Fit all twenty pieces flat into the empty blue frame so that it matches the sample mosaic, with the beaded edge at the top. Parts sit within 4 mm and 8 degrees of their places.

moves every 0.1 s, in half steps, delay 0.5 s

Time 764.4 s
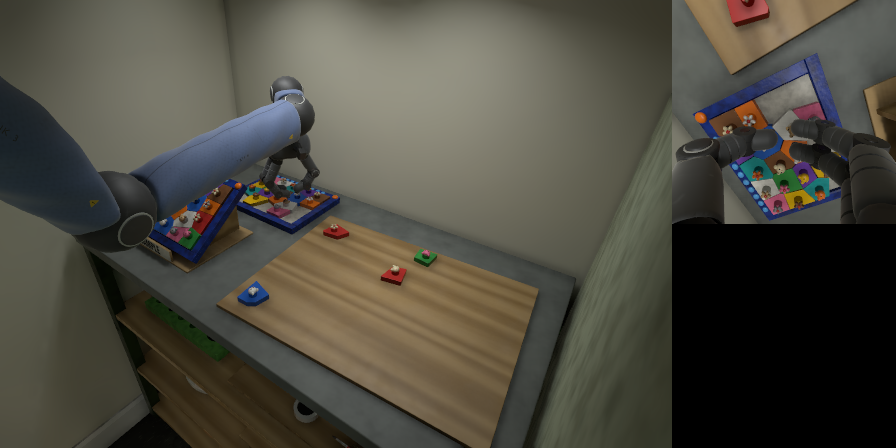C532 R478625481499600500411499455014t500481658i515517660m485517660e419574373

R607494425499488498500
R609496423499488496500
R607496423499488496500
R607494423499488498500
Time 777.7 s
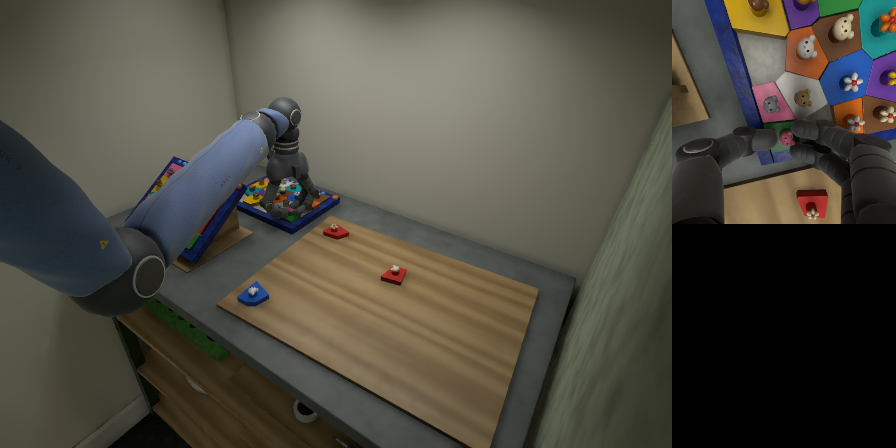C532 R472633472500600499580500560014t500481658i515518660m485517660e426584353

R549480467500510500500
R568488455500516500500
R583498449500518500500
R583502449500518500500
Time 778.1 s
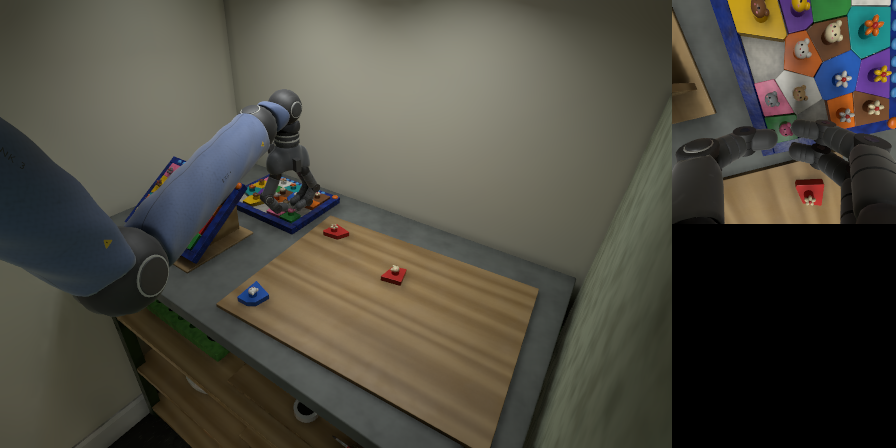C532 R474628471500600499581500559014t500481658i515518660m485517660e429584352

R568508455500516500500
R550510465499512498500
R531510477499508498500
R517506487
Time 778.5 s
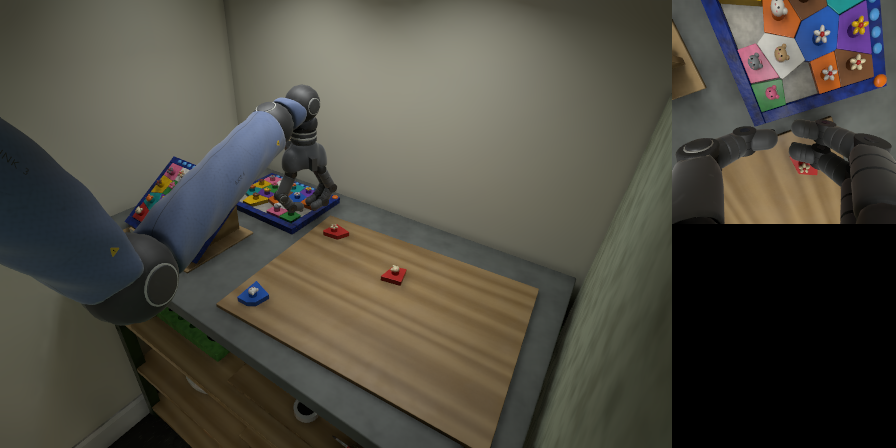C532 R488625462500600500587500550014t500481658i515518660m485517660e434584348

R505502494
hold
hold
hold
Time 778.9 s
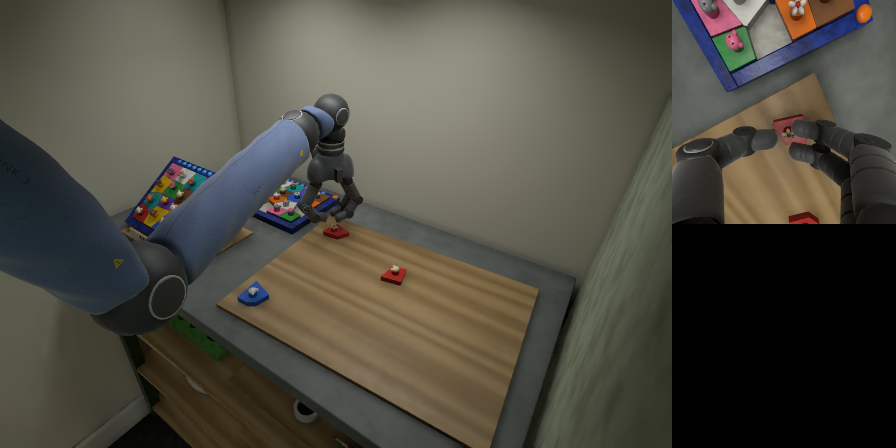C532 R500628455500600500591500541014t500481658i515518660m485517660e436584345

hold
hold
R498504501t500497500i500503500m500504500
R496510501
R496518501
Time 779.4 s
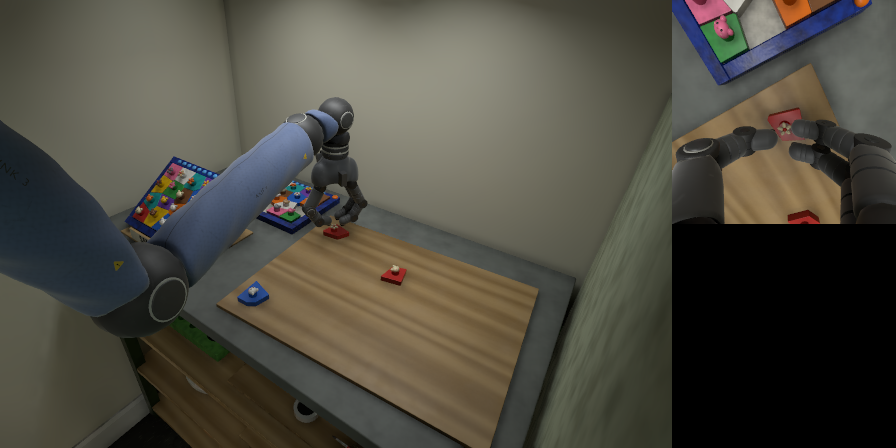C532 R501629454500600500591500541014t500481658i515518660m485517660e437584345

R498522501
R499520498
R499512498
R498504499
R498500499
Rm500500501
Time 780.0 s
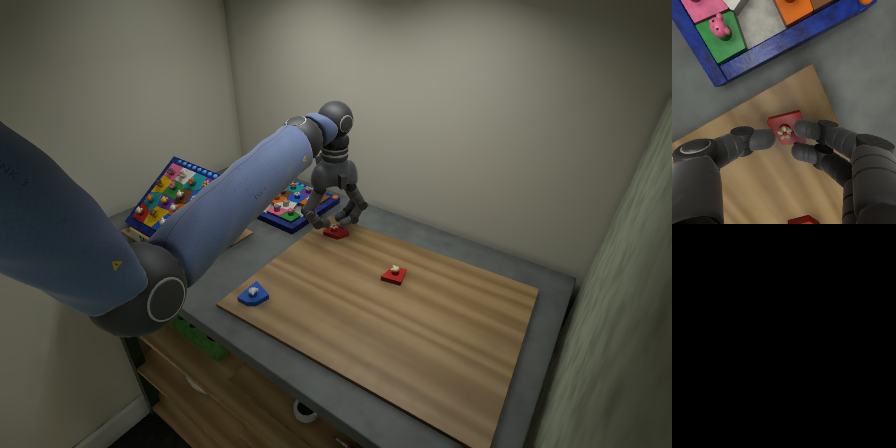C532 R500632455500600500591500541020t500478658i515520660m485521660e435585345

Rt500500501i500500501
hold
Rm500500501
hold
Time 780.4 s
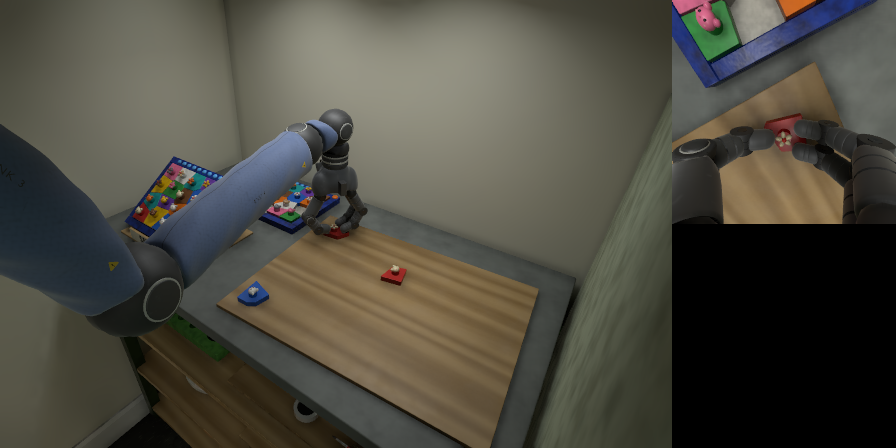C532 R501635455500600500591500541020t500478658i515520660m485521660e435585345

Ri500501501
Rt500504500i500496500m500496500
Rt500505500i500495500m500495500
Ri500495500m500495500
Rt500499500i500495500m500495500
Ri500495500m500495500
Ri500495500m500495500
Ri500496500m500495500
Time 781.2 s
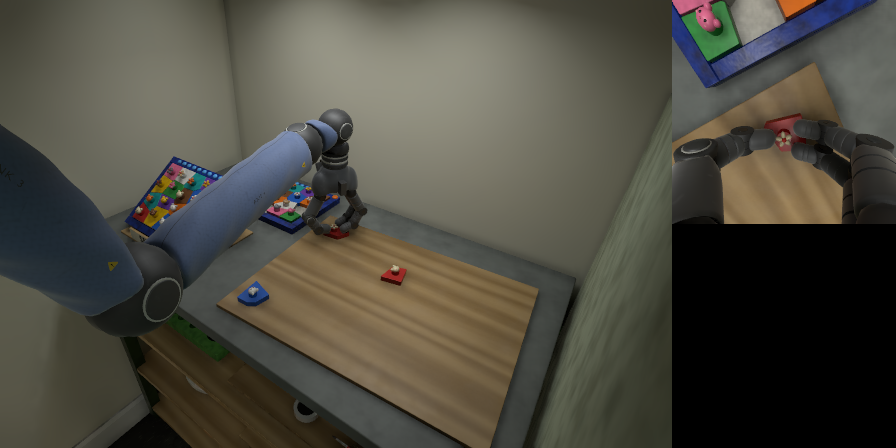C532 R501635455500600500591500541014t500481658i515518660m485518660e435585345

Ri500496501m500496501
Rt500501500i500501500m500501500
Rt500503500i500500499m500500499
Rt500504499i500500499
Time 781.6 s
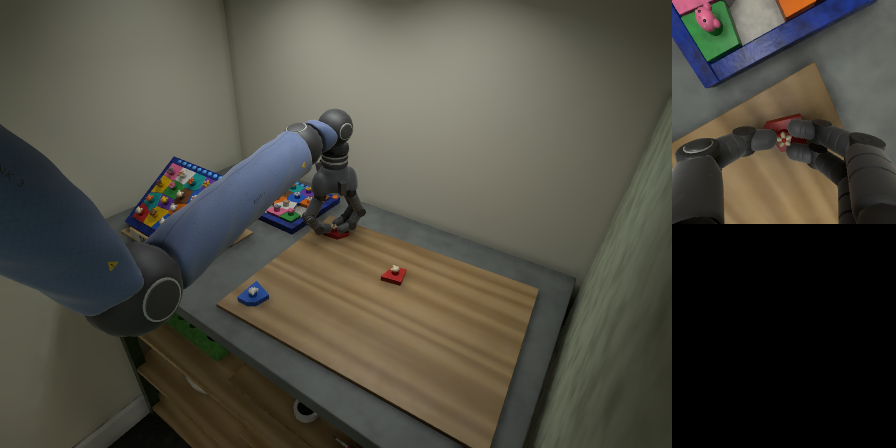C532 R501635455500600500591500541009t500480658i515512660m485512660e435585345

R497496497
Ri500498500m500498500
Ri500497500m500497500
R498494499
R498488499t500503499i500497499m500497499
R498482499
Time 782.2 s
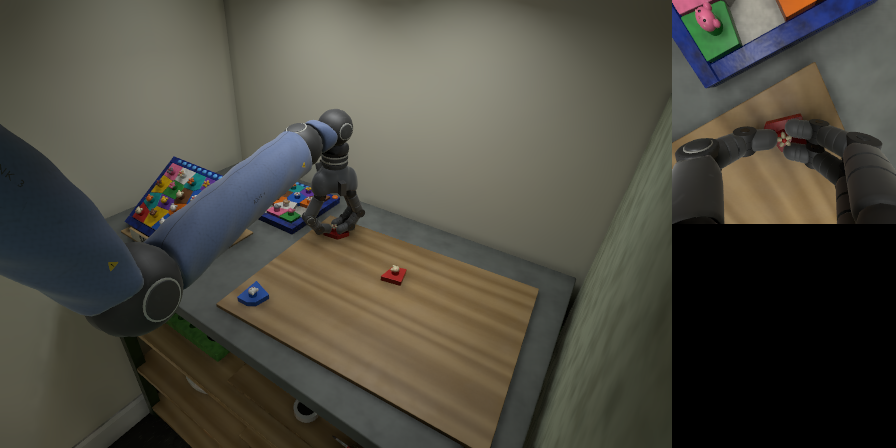C532 R500635455500600500591500541005t500482658i515510659m485510659e435585345

R499476498
R498470499
R496468501500504500500
R493468504500508500500
R487470512500518500500
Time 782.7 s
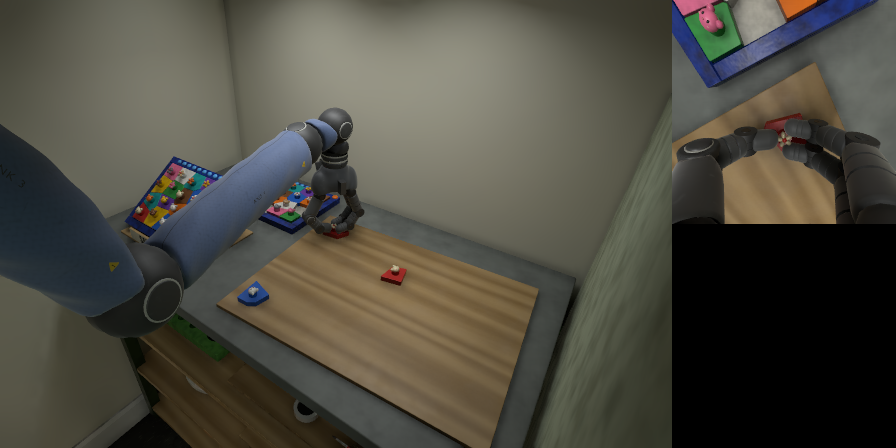C532 R500633455500600500591500541004t500483658i515509660m485509660e435585345

R481474520500530500500
R472484531500544500500
R464492540500556500500
R458496548500568500500
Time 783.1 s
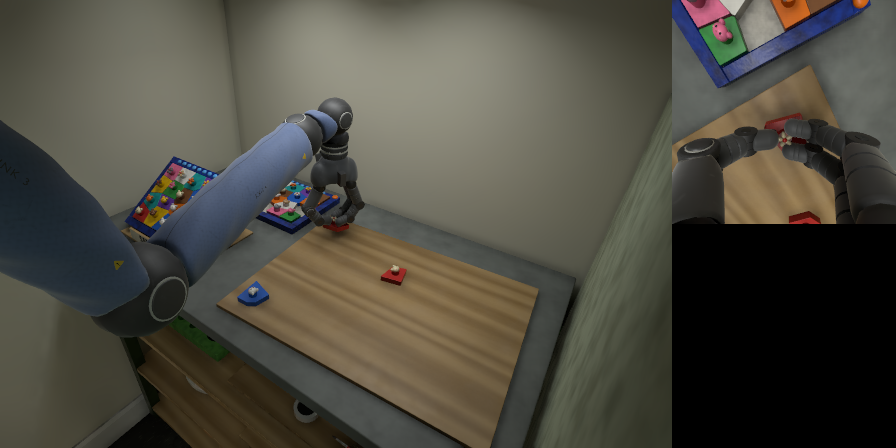C532 R500628455500600500592500539004t500483658i515509660m485509660e437584345

R454496551501576502500
R451496554502578501500e505472555
R451496554502576499500e504470555
R458496548500570500500e495472554
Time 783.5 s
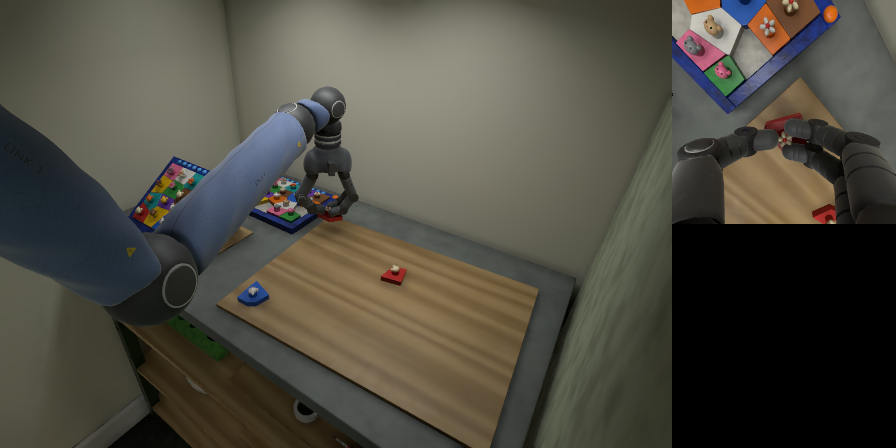C532 R494625462500600500600500508004t500483658i515509660m485509660e440582349

R464498540500560500500e487476550
R471502529500544500500e487482541
R479502521500530500500e487486533
R486502510500518500500e488490522
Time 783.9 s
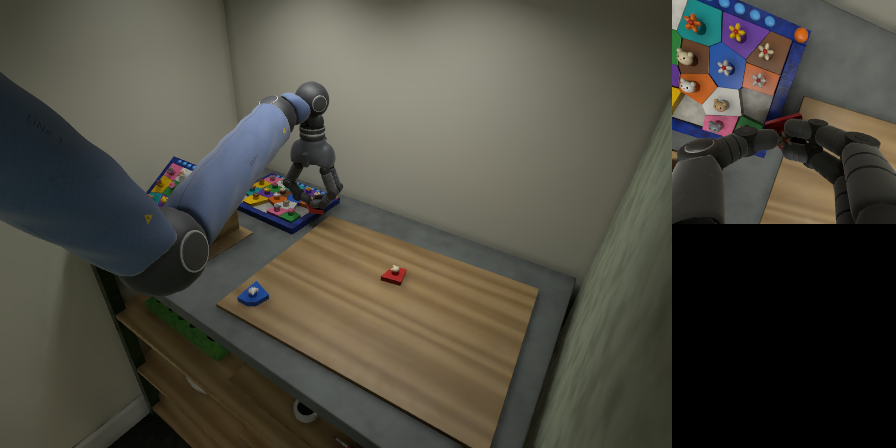C532 R484625475500600500585500447004t500483658i515509660m485509660e441576359

R491500505502508499500
R496506501
R498512499
R498512499500500500500
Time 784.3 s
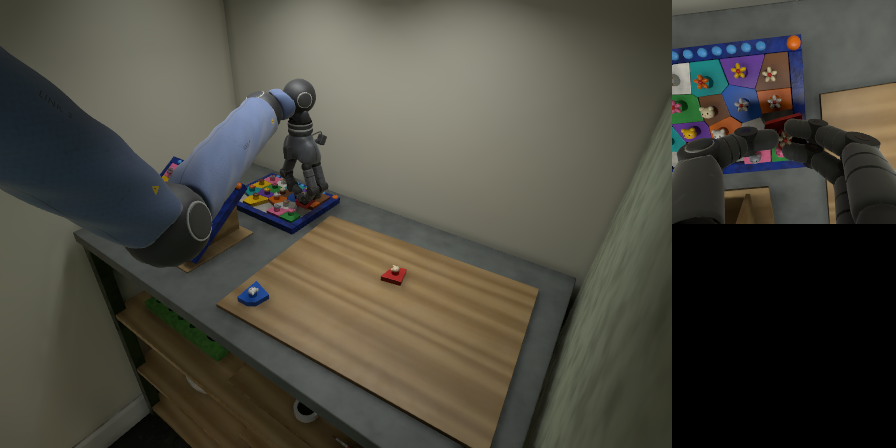C532 R479626481500600499566500425004t500483658i515509660m485509660e440573367

R498508499
R499504498
Rt500503499i500496498
R498496499
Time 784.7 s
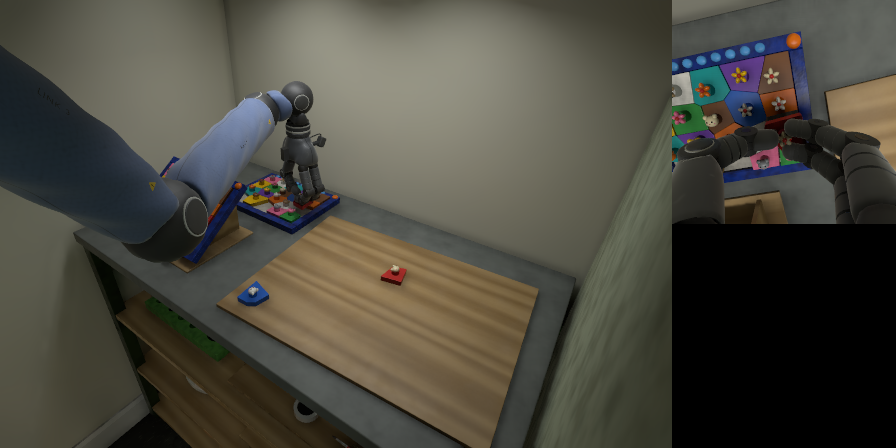C532 R478629482500600500563500422004t500483658i515509660m485509660e438573368

hold
Ri500497499
hold
hold
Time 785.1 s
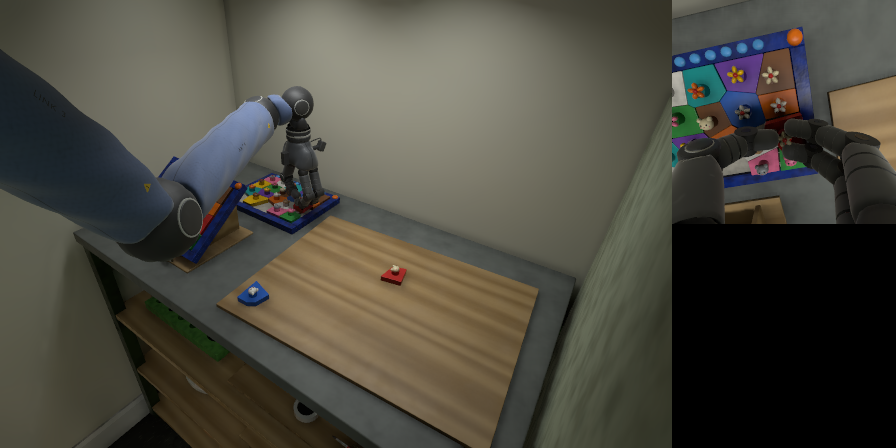C532 R478630482500600500563500422004t500483658i515509660m485509660e436573368

R498496499498504501500
R500496500498506501500
R500500500
R498504499500502500500
